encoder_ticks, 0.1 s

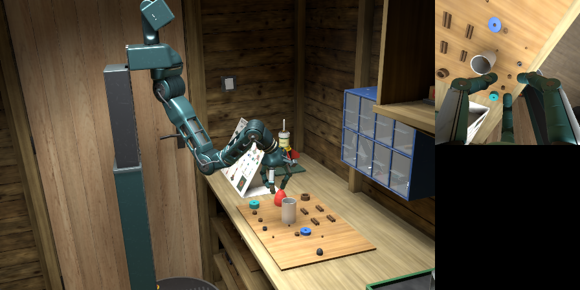R joints 48 28 106 31 -103 147, 421 -299 980, 1 1 -100, -100 -1 -1, 41, tips 0 -29 153, 25 14 152, -25 15 153. Torso joints 700. Base. Camera -28 -1613 1627, 17 93 -32, 98 -20 -5
2600,2369,3258,2399,870,3718,41,0,-29,153,25,14,152,-25,15,153,700,0,0,2048

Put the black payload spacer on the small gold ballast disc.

2645,2304,3236,2394,937,3665,42,0,-29,153,25,14,152,-25,15,153,700,0,0,2048
